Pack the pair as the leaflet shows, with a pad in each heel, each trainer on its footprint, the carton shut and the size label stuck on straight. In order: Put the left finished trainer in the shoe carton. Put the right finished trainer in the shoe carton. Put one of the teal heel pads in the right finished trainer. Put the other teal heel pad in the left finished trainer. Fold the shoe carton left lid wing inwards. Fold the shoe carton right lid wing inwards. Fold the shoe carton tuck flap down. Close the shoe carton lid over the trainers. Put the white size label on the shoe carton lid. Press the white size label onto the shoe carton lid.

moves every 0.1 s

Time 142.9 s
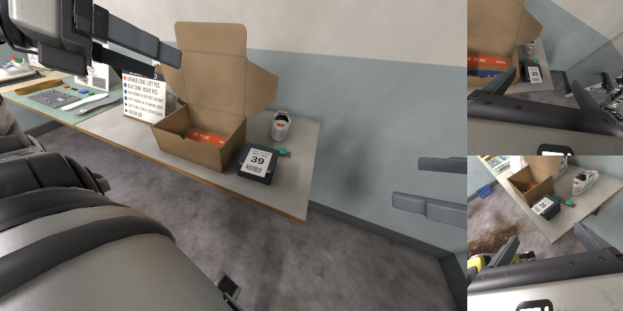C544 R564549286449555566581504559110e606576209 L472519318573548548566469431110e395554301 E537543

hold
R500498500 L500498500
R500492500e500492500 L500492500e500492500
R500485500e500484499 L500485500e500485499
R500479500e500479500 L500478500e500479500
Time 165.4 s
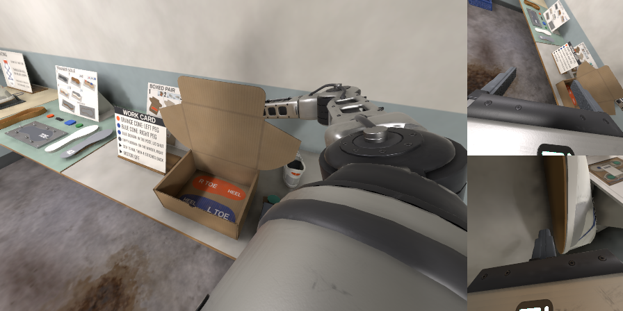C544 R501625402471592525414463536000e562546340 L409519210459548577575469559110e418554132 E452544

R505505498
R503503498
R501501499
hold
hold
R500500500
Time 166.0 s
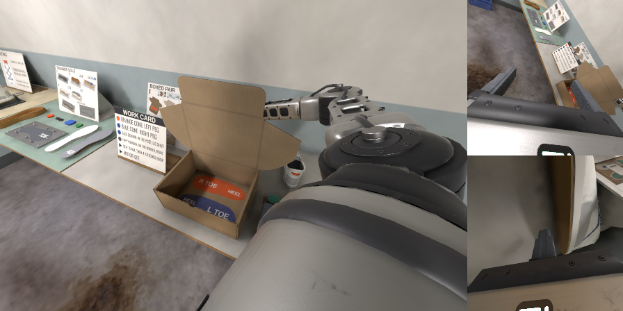C544 R502626402471592525414463536000e563546340 L409519210459548577575469559110e418554132 E452544

R499495501
R498486501
R494479503
R489476504
R482481507
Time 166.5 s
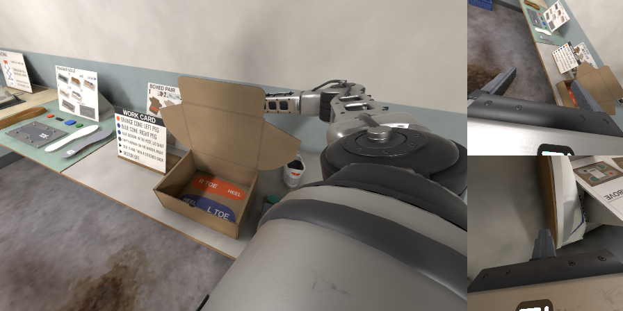C544 R498617403471592526414463536000e563545340 L409519210459548577575469559110e418554132 E452544

R476492510
R476501510
R482505507
R489507505
R494509504
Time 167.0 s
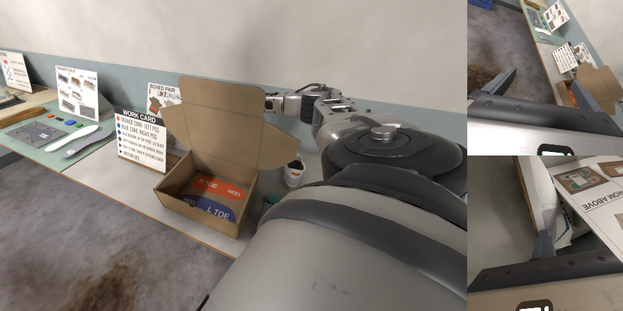C544 R489618407471592525414463536000e553548343 L409519210459548577575469559110e418554132 E452544

R497508503
hold
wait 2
R501504499
R502504499
R504505498500500500500
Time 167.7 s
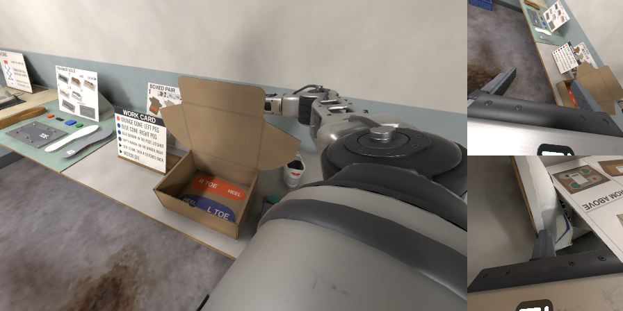C544 R488619408471592526414463536000e552549344 L409519210459548577575469559110e418554132 E452544

R507505497
R509506496
R510507495
R511508495
R511509495
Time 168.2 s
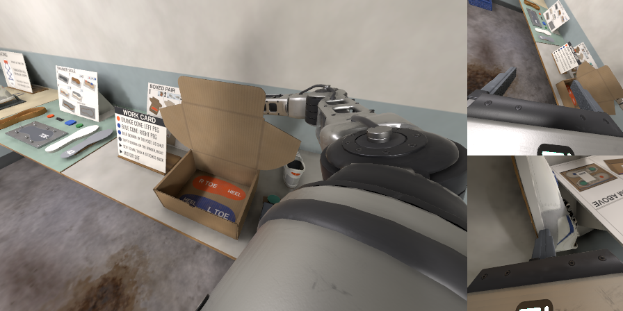C544 R492619406470592526415462536000e556548343 L408519210459548577575469559110e418554132 E452544

R511509495
R511509495
R511509495
R511509495
R510508495
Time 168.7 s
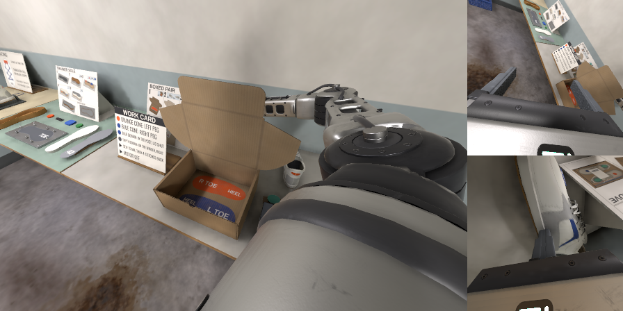C544 R498621404470592526415462536000e561547341 L409519210459548577575469559110e418554132 E452544

R511509495
R510509495
R510509495
R508506496
R507505496
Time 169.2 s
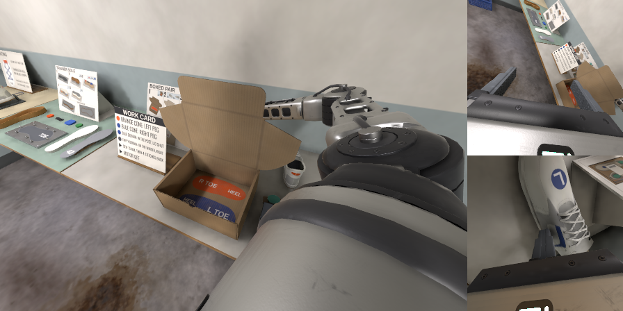C544 R503625401471592526414463536000e565546339 L409519210459548577575469559110e418554132 E452544

R505504498
hold
hold
hold
R501489500
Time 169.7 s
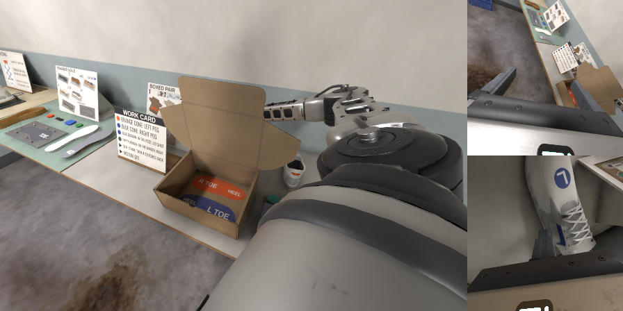C544 R504626400471592526414463536000e566546339 L409519210459548577575469559110e418554132 E452544

R502478499
R502472499
R502471499500500499529
R495476502499499495500
R488484505498498491540
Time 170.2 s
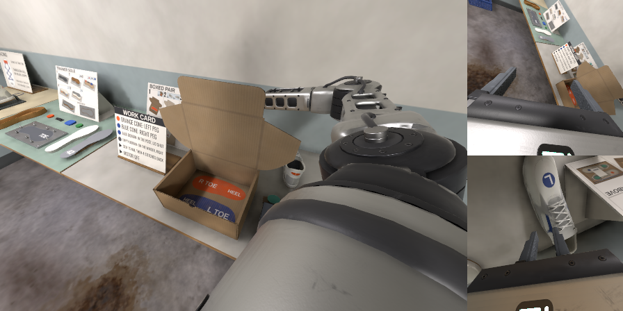C544 R503612401475594525412467535044e569542338 L408519210459548577575469559110e418554132 E452544

R483490507498498488534
R482493508499497487534
R483495507499497488500
R486495506499498490500
R492497503500499494500
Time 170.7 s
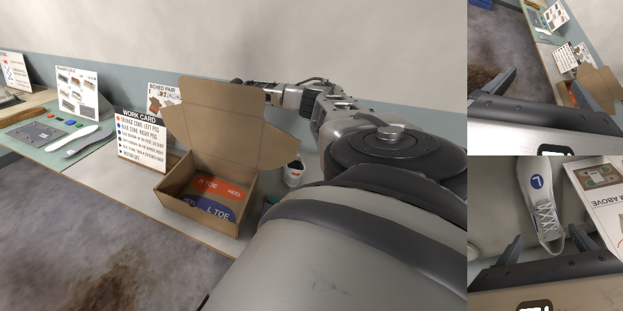C544 R495608404494597522406487532090e552545344 L409519210459548577575469559110e419554132 E452544

hold
R500500500500500500500
hold
hold
hold
hold
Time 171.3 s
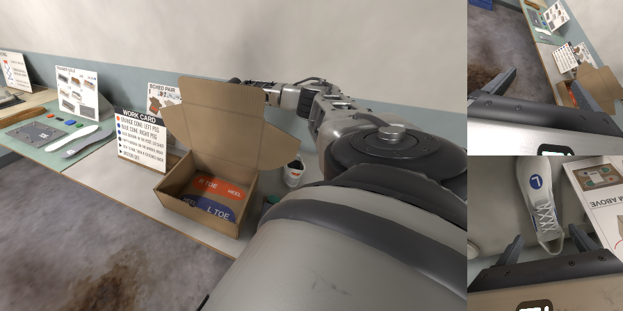C544 R495608404494597522406488531090e551545344 L409519210459548577575469559110e418554132 E452544

Re500494501
Re499490502
Re500490501
Re498491502
hold
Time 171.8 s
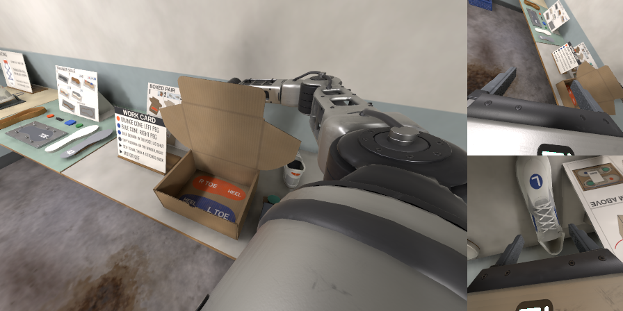C544 R495609404494597522406488532090e551541345 L409519210459548577575469559110e419554132 E452544

Re499495501
hold
hold
hold
R499509500500499500500
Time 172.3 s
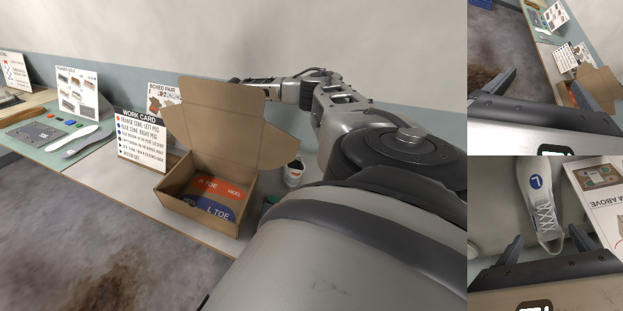C544 R495608404494597522406488532090e550540345 L409519210459548577575469559110e418554132 E452544

R498519501
R497525501500498500500
R497527501
R496527501500499500500
R496525502
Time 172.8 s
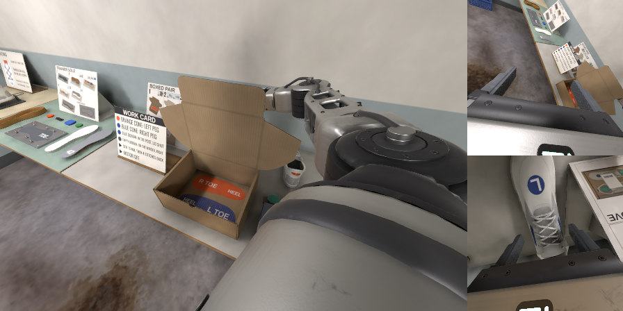C544 R494620405494597522405488529090e546545345 L409519210459548577575469559110e418554132 E452544

R497521501
R498516500
R500509500
R500503500
hold
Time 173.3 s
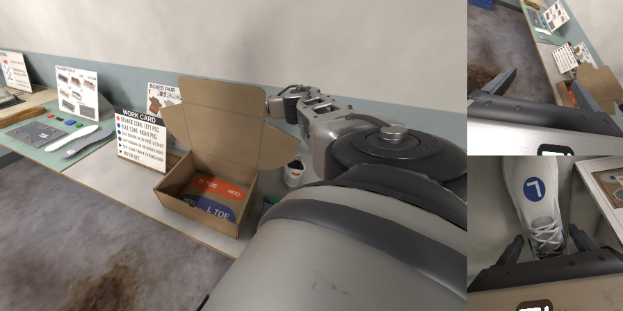C544 R493628405494597521405488529090e543549345 L409519210459548577575469559110e418554132 E452544

R500500500500500500460
R500500500500500500460
R500500500500500500460
R499500500500500500490
R499500500500500500490
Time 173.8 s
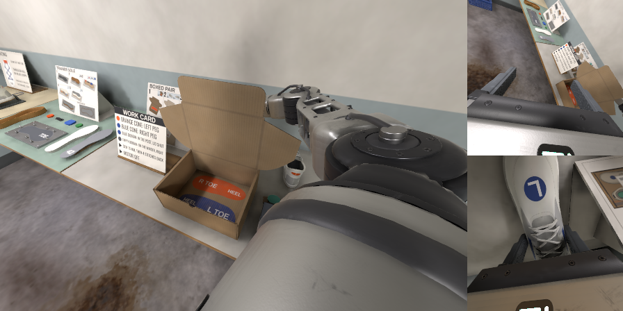C544 R493628405494597521405488529070e542549345 L409519210459548577575469559110e418554132 E452544

R500500500500500500490
R500500500
hold
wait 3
R502490499
R505480498
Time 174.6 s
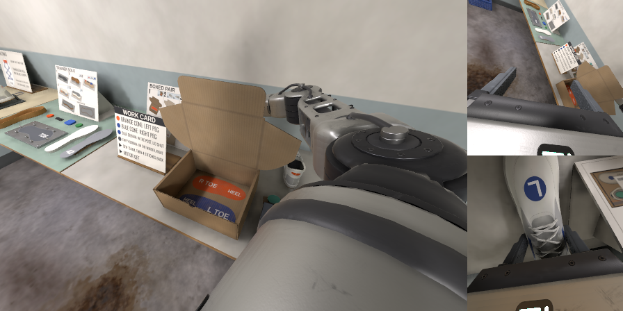C544 R493626405494598521405488529070e543548345 L409519210459548577575469559110e419554131 E452544

R506471498e517484499
R506467498e516483499
R506465498e516485498
R505464498e512486499
R504459499
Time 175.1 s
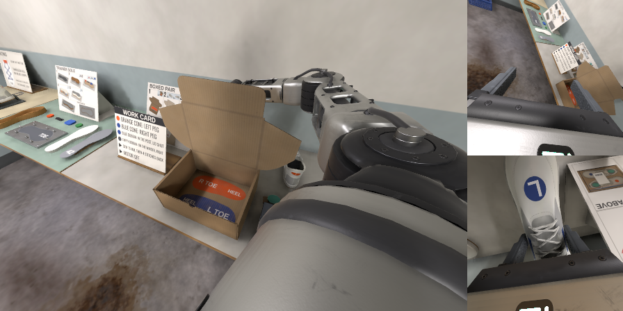C544 R496610404494598521405488529070e551540345 L409519210459548577575469559110e418554131 E452544

R502453499
R501452500
R499454500
R500465500
R500477500
